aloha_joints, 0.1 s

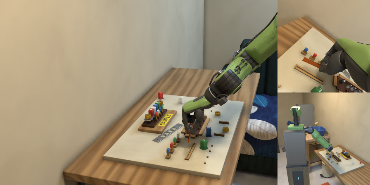R joints -18 45 122 -93 84, 355 -426 923, 2 -9 -100, 41 -91 9, 0, tips 14 41 125, 16 55 126, 6 44 68, -10 41 61. Torso joints 793. Base. Camera 1273 277 1491, -65 -68 -34, -71 70 -5
[-0.316, 0.781, 2.132, -1.631, 1.472, 0.00, 0.014, 0.041, 0.125, 0.016, 0.055, 0.126, 0.006, 0.044, 0.068, -0.010, 0.041, 0.061, 0.793, 0.000, 0.000, 0.000]

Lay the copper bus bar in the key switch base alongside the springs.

[-0.320, 0.784, 2.133, -1.629, 1.477, 0.00, 0.015, 0.047, 0.123, 0.017, 0.049, 0.124, 0.006, 0.044, 0.068, -0.010, 0.041, 0.061, 0.793, 0.000, 0.000, -0.022]
